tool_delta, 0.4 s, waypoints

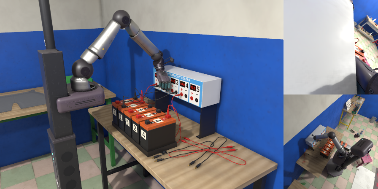R 144 458 1445, -2 98 19, 36 18 -91, 0, tips 13 36 105, 18 58 108, 7 45 63, -10 43 56, -22 42 50. Base. Camera 1502, -1 32 95, 100 2 0

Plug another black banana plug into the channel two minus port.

R495501475500499500506t500496501i500503499m500500500r500500500l501500500 B500500500
